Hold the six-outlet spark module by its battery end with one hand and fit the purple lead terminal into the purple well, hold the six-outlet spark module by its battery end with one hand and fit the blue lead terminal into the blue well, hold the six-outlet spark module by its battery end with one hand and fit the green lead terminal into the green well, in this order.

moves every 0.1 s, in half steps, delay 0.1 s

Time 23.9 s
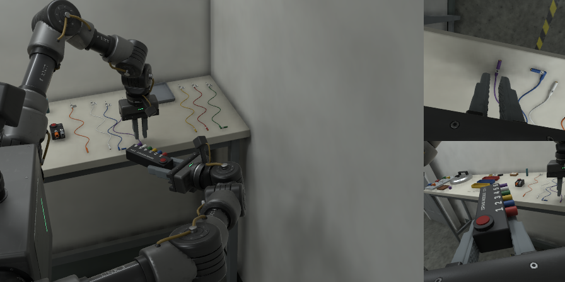C534 R463752602420518557558500582036e491729496 L444791693499600505404500470014e399684663

hold
L496512501
L494522502
L495526504500502500500
L500520503
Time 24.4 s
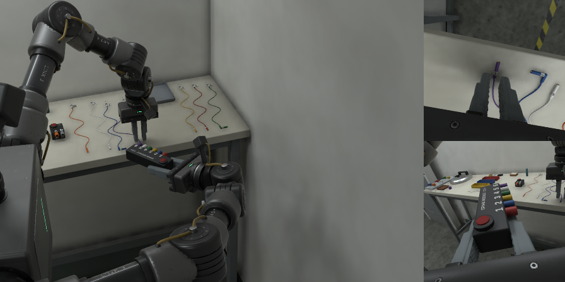C534 R463752602420518557558500582036e491729496 L443794693499600505404500471014e400686665

L500512500
hold
L499500498500500500486
hold
hold
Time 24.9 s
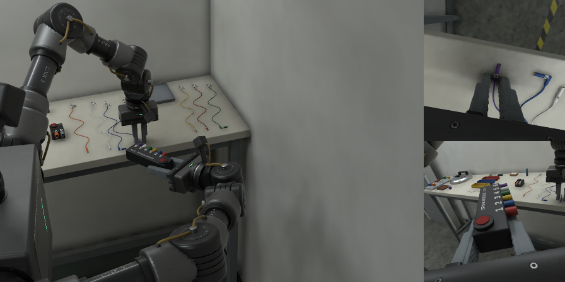C534 R463752602420518557558500582036e491729496 L443796693499600505404500472014e400687665

hold
hold
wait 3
L500476500
L502448499
L502414496500502500500
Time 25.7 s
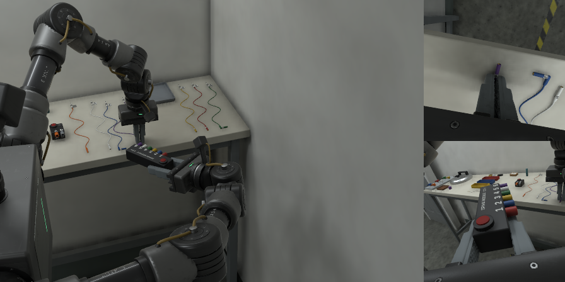C534 R463752602420518557558500582036e491729496 L443793693499600505404500472003e399684664

L502394490500508500500
L506384482502516499500
L509384474500522497500
L512384468502522496500
L514386461503518492500
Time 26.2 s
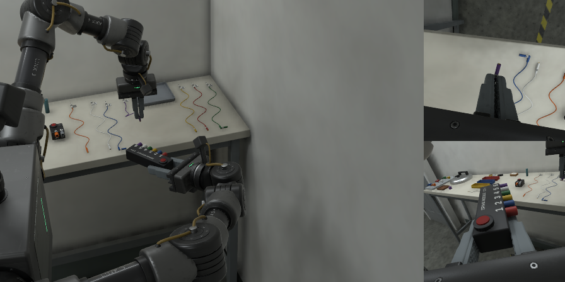C534 R463752602420518557558500582036e491729496 L445768690501600506402502481003e394670655

L518388456507516489500e457452455
L518390453507516489500e452466465
L522404439505518490500e459478477
L525424421503520495500e470490489
L529460402503528500500e487504506
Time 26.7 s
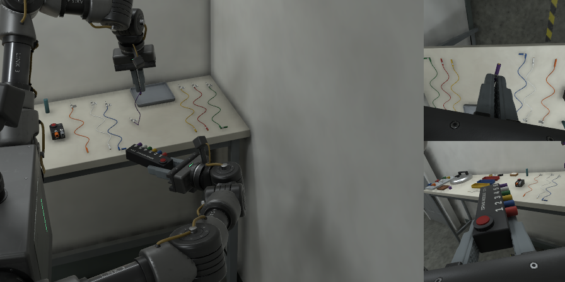C534 R462752602420518557558500582036e491729496 L449740678510599510401511497003e384659644

L532496389501534504500e507514515
L532520386499540508500e527512514
L530530388496546511500e542504503
L527532390496550514500e554506504
L524532396495550515500e561506501
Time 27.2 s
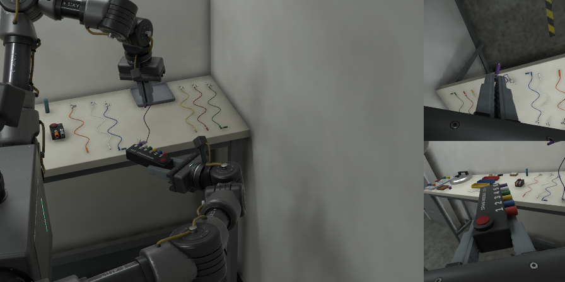C534 R463752602420518557558500582036e491729496 L456738651509599508404507528003e386660645

L517530409493542511500e555514509
L512528427495528507500e539514509
L501524446497516503500e522510507
L492522460498508501500
L488516471499504498500
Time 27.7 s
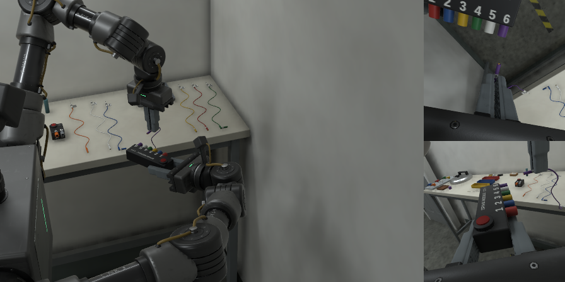C534 R463752602420518557558500582036e491729496 L460745630503600504417500556003e398662646

L489514481
L494508490
hold
hold
hold
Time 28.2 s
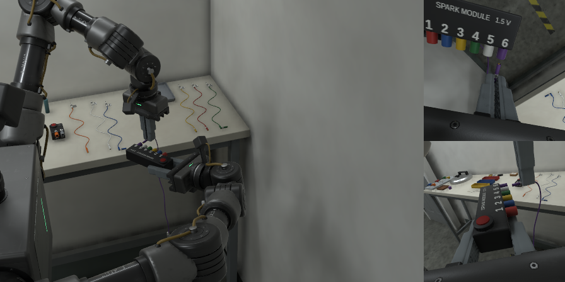C534 R463752602420518557558500582036e491729496 L458748626504600503418501558003e398662646

hold
hold
hold
hold
hold
